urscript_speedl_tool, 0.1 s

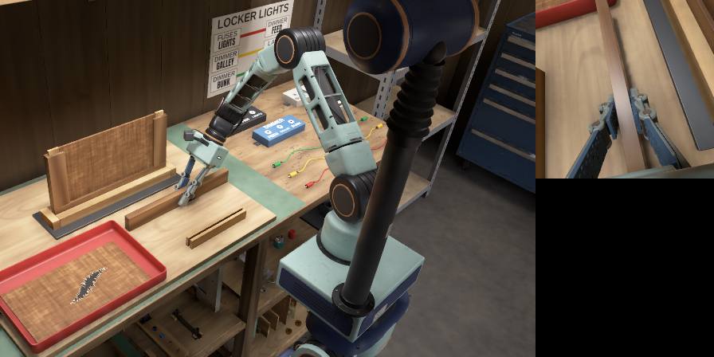R -126 984 1238, -40 80 -44, -73 0 68, 18. Base. Camera 1026, 7 58 81, 99 -12 0

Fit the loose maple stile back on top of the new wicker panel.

speedl(in_tool([0.023, 0.001, -0.038, 0.00, 0.00, 0.00]), a=5)
rq_move(254)
set_base([0.000, 0.000, 0.00])
